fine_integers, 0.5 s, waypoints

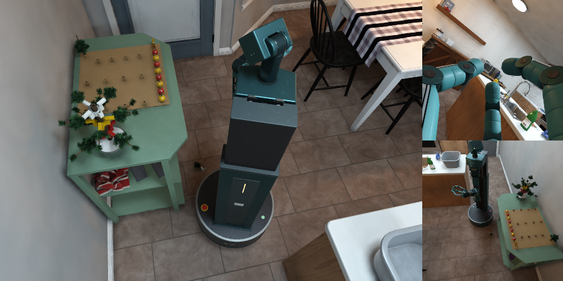R 439 -107 1198, 18 -90 39, -98 -12 16, 25, tips 0 -21 152, 18 10 152, -18 10 152. Base. Camera -679 94 2048, 53 7 -85, 16 -99 2
43940,-10660,119845,10676,-7278,13853,2468,0,-2069,15237,1811,1045,15228,-1760,1016,15245,0,0,0

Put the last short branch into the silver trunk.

43946,-10643,107869,10670,-7291,13852,2533,0,-2079,15237,1776,1083,15232,-1767,978,15249,0,0,0
